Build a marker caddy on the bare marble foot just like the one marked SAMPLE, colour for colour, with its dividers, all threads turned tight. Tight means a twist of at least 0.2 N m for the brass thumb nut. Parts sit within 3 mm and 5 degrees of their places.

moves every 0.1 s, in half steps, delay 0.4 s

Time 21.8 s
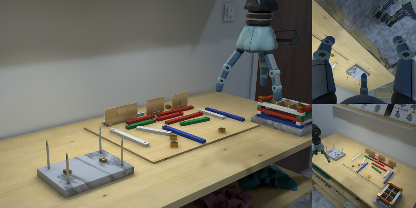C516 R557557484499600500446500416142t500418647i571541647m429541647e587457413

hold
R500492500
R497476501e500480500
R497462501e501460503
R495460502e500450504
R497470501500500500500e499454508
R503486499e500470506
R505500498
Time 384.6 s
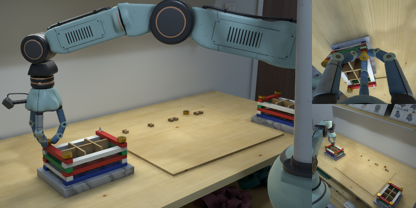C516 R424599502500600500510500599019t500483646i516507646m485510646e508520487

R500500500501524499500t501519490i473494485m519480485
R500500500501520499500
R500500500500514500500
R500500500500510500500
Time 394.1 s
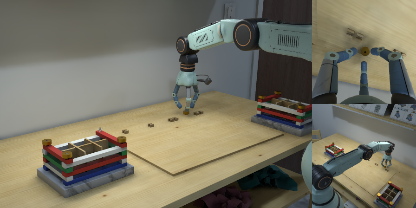C516 R530616644500600500416500446039t500473647i523514646m476513646e576536572

R496504499501500501500
R496508499
R496508499
R499512499
R500510500
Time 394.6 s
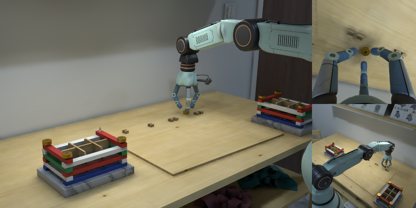C516 R530616644500600500416500446039t500473647i523514646m476513646e576537572

R500510500
R500512500
R500512500501500501500
R500510500
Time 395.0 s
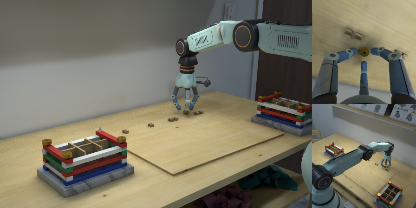C516 R529618644499600501416500446039t500473647i523514646m476513646e576537572

R500506500
R500500500
Ri500500501
hold
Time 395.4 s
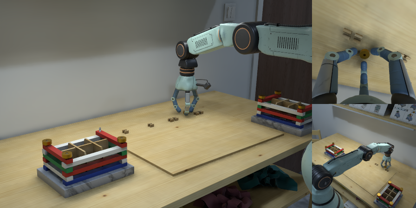C516 R529621644499600501416500446039t500473647i523514646m476513646e576538572

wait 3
Rt500501500i499499500m501500500
Rt500510500i496497500m509495500
hold
Rt500505500i496497500m504498500
Ri495497500m504498500
Ri495497500
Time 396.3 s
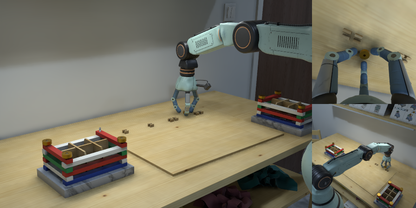C516 R529621644499600501416500446038t500473646i523514647m476513646e576538572

R500502503i494497499
Rt500502499i496498498m502499499
Rt500505498i493496496m505497497
Rt500507497i491495495m508496495
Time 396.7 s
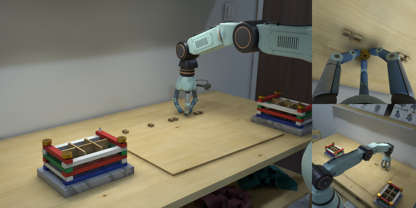C516 R529621643499600501416499446026t500480647i521512647m483510647e576538572

Rm507496496
R499486496501498499500
R496466493501496499500m506497498
R481452473500486500500t500505498i493496497m505498498
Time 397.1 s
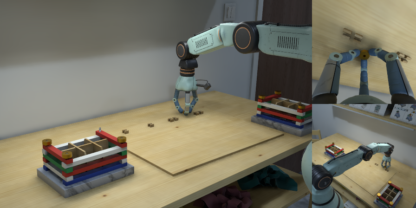C516 R529621644499600501416500446023t500481646i519511647m485509646e576538572

R464450443499472499500t500504499i495497498m503499499
R449454420499460499500m504498498
R442462408499454499500i494496498m505498498
R439470402499452499500t500505498i493495497m506498497
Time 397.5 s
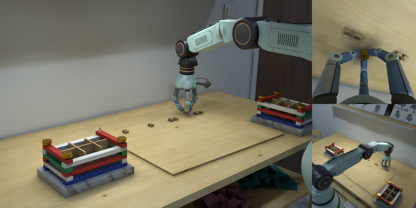C516 R529618643499600502416500445021t500481646i518510646m486508645e576534572

R439476402500452500500t500506498
R439476402500450500500i492495496m507497497
R439478402499450499500m506497497
R437480401499450499500
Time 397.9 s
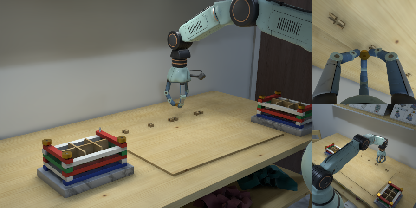C516 R517608624499600502438501422022t500481646i518511646m486508646e569511561

R436480399499450499500
R437478401499450499500
R439478402499450499500
R436478402499450499500
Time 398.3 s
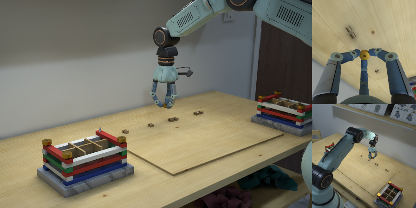C516 R504603603499600502472501404021t500482646i518511646m486508645e562502549

R437480401499450499500
R436480399497448500500
R437478401497450500500
R440480404500452500500
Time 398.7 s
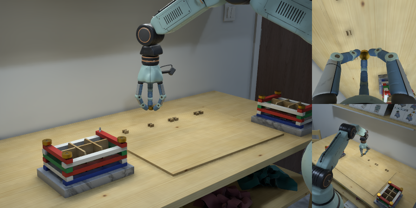C516 R492599583500600502505502400021t500482646i518511646m486508645e557499541

R439482402500452500500
R440484406497452500500
R443488412497454500500t500506497m506498498
R446494418500458500500
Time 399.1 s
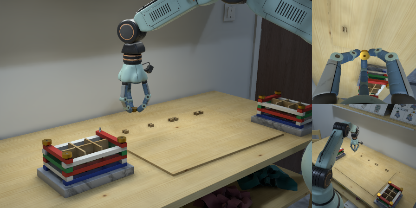C516 R476593559500600501547501412021t500482646i518511646m486508645e549499526

R452502423500462500500
R464510440497470500500
R477520464497482500500
R490520485500492500500
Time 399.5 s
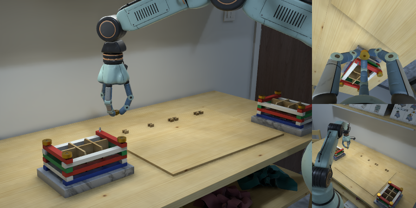C516 R465590541500600501572500431021t500482646i518511646m486508645e545504519

R497510494
hold
R500500500499500501500
hold
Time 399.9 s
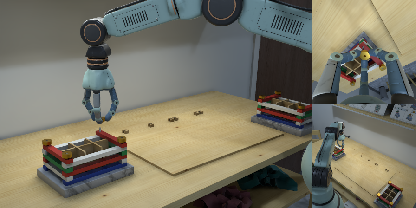C516 R457592528501600500586500448021t500482646i518511646m486509646e540513512

hold
R500500506500492500500
R500504511500478500500
R499508513500474500500
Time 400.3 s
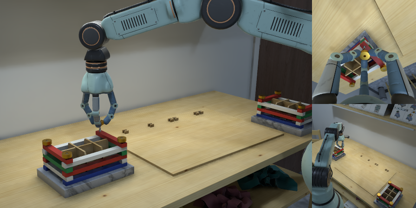C516 R456594527500600500586500449021t500482646i518511646m486509646e539513512

R499510510500480500500
R500508506500488500500
hold
hold
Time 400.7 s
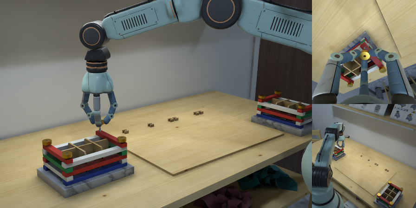C516 R456594529500600500591500459021t500482646i518511646m486509646e539514513

hold
hold
hold
R499498499
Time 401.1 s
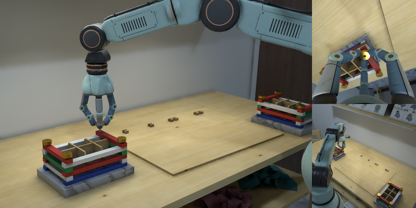C516 R456596530500600500594500466021t500482646i518511646m486509646e539515513

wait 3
R500502500
R500506500i492496496
R500510500
R500510500500498500500
R500510500
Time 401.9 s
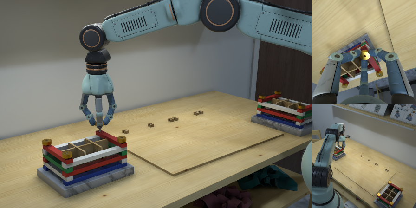C516 R456596530500600500594500466021t500482646i518511646m486509646e539515513

R500510500
R500506500t500503499i494496498m504499499
Rm504499498
hold
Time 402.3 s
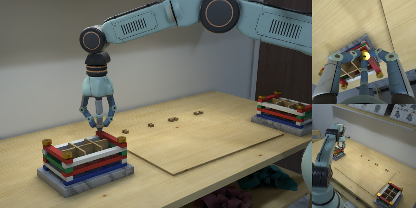C516 R456597529500600500594500466021t500482646i518512646m486509646e539516513

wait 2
R500502500500502500500t500504498i493495497m506497498
R499502501500512500500t500505498i492494496m507497497
R499500501500530500500m508497497
R500500503500564500500i491494496
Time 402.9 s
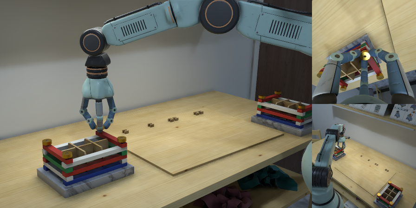C516 R456598529500600500594500466022t500482646i518512647m486510646e539517513

R499502504500596500500t500505498i490494496m507495497
R500502506500610500500t500506497i489495495m508495496
R500500506501610501500t500507497i488494495m509494496
R501500504501610501500t500508496i487493494m510493494
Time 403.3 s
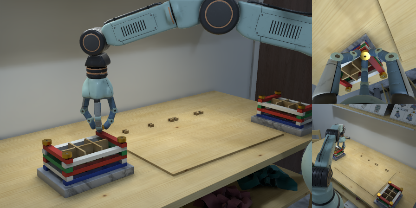C516 R456598529500600500587500451021t500483646i518511646m487510646e539517513

R504500504500610500500
R504502504499610499500
R504500504500610500500
R506500503501608499500
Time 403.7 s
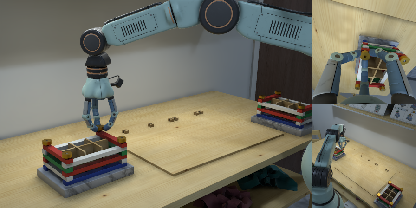C516 R456598530499600500524500403021t500483645i518512646m487510646e539517514

R504500501501608499500
R504500501500612500500
R506500500500610500500
R506500500500608500500
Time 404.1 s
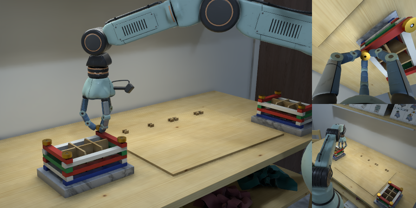C516 R456599531500600500436499423020t500484645i517512646m486510646e539516514

R504500499500610500500
R506500497500610500500
R504500496500610500500t500506497i488492494m510495495
R504500496499610499500
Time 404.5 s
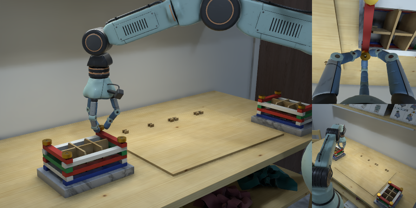C516 R457599531499600500401499486020t500484645i518512646m486510645e539515514

R501500496499610499500
R501500496501610499500
R500500494501610499500
R499500496500610500500
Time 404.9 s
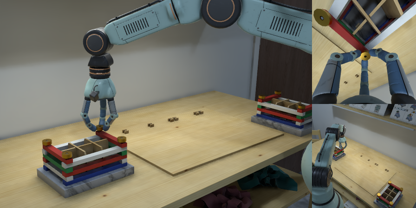C516 R457599530499600500423500564020t500484645i518512646m487510645e540513514

R499500496500610500500
R497500497500610500500i486494494m509494496
R497502497500608500500
R496500499500612500500
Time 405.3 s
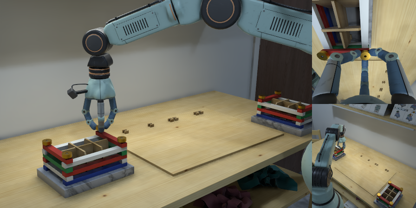C516 R457599530500600500506500600020t500483645i519511646m487510645e540514513

R496500499500610500500
R497502500500608500500
R496502501500598500500
R497500500501560499500
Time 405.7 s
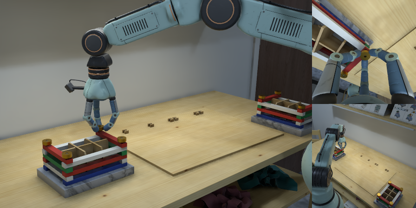C516 R457599529500600500571501570020t500483645i518512646m487510646e539514513

hold
R500502500500504500500t501505498i488494494m508495496
hold
Rt501505498
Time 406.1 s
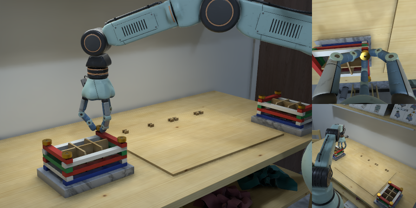C516 R456599529500600500600500500020t500483645i518512646m487509646e539516513

hold
R499500501500496500500t500504499i492496497m506497498
R500500503500486500500t500501499i497499499m502499499
R503502503500470500500t500499500i501501500m499501500
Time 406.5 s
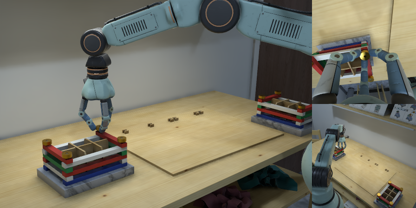C516 R456599529500600500600500499020t500483645i518512646m487509646e539516513

R503502503500432500500t500497500i503501500m498502500
R501500504500398500500t500496500i504501500m498503500
R500500503500386500500
R501500501500382500500i501500500
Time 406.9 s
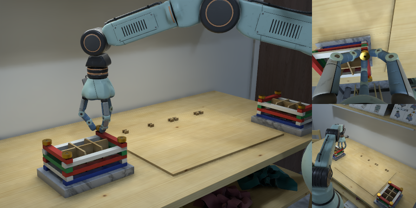C516 R456599529500600500600500507022t500482646i518512646m485509646e539516513

R500500500500382500500m497501500
R500498500500384500500t500498501m496501500
R500500500499384499500i500499500
R500500500499382499500t500498501
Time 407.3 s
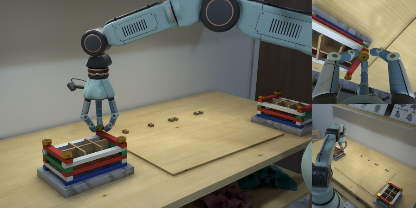C516 R457599530500600500559500580029t500478646i521513646m483511646e539515513

R500500500499382501500
R500500500499380501500t500499500m499500500
R500500500500380500500
R500500500500384497500
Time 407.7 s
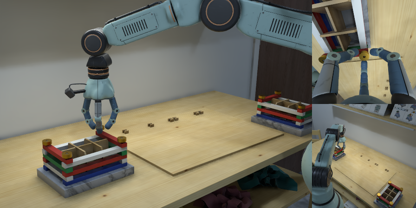C516 R457599530500600500486500599032t500476646i521513646m480512646e539515513

R500500500499382499500i501500500
R500500500500384500500
R500500500500384500500
R500500500500380500500
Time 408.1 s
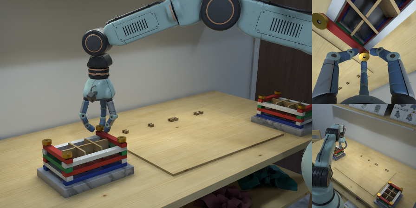C516 R457599530499600500413499550033t500475646i521513646m479512646e539515514

R500500500500382500500
R500500500500382500500
R500500500500382500500
R500500500500384500500
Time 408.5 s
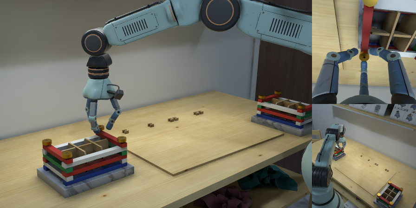C516 R457599530500600500407500464034t500475646i522512646m479512646e539515514

R500500500500382500500
R500500500500380500500
R500500500500382500500
R500500500500384500500
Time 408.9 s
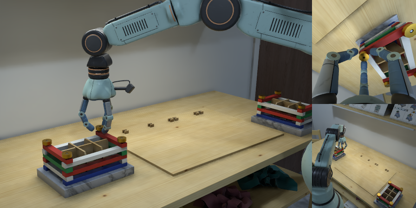C516 R457599530499600500470500405034t500475646i522512646m479512646e539515514

R500500500500384500500
R500500500500392500500
R500500500500436500500
R500500500500480500500
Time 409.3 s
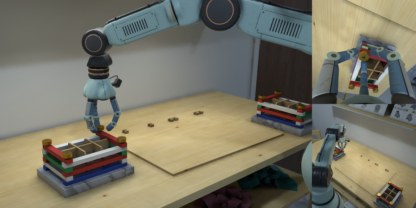C516 R457599530499600500565500424034t500475646i522512646m479512646e539515514

hold
R500500500500500500500
Rt500505500i496498500m504498500
R500500500500502500500
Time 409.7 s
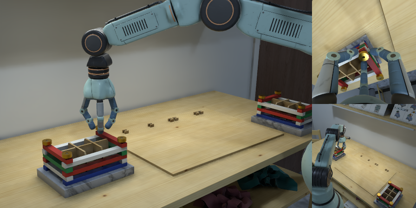C516 R457599530500600500594500465034t500475646i522512646m479512646e539515514

R500498500500506500500
R500498500500516500500t500505500i496498500m504498500
R499500499501532499500t500499500i496498500m504498500
R500500500501568499500t500499500i496498500m504498500
R501500499500602500500t500503499i498499499m502498499
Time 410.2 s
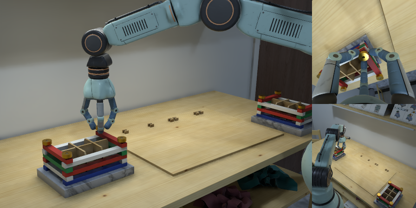C516 R457599530500600500593500464027t500479647i519511646m481511646e539515514

R500500500501614501500t500508497i494496496m506495496
R500500500501618501500t500512496i489494494m510493494
R500500500500618500500t500511495m512492493
R500500500500618500500
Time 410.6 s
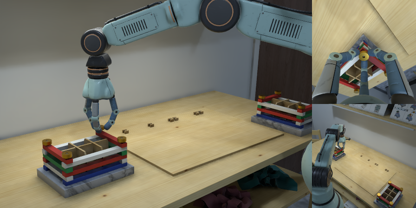C516 R457599530500600500573500431024t500479647i516509647m484510647e539516513

R500500500500620500500
R500498500500618500500m511492494
R500500500500616500500
R503500500500616500500
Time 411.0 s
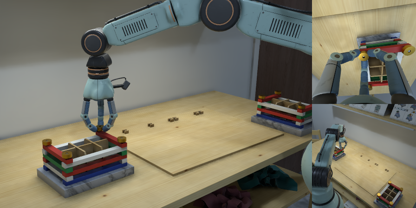C516 R457599530500600500481500402020t500481646i515509646m485510646e539515513

R503500500500618500500
R500500500501618499500
R501498499501618499500
R501500499501618501500
